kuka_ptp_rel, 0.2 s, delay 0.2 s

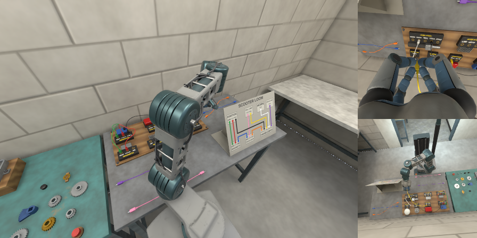R joints -20 84 1 95 -35 61 -77, 490 -247 1113, 37 -14 -92, 65 74 15, 17, tips 0 -17 156, 15 0 155, 0 19 157, -19 0 157. Torso joints 576. Base. Head -28 42. Camera 14 124 1555, 65 -34 -67, -46 -89 0

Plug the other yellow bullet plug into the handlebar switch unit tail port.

PTP_REL {A1 -3.27, A2 3.02, A3 3.13, A4 9.65, A5 2.52, A6 -15.70, A7 -2.81}
GRIP(13.7)
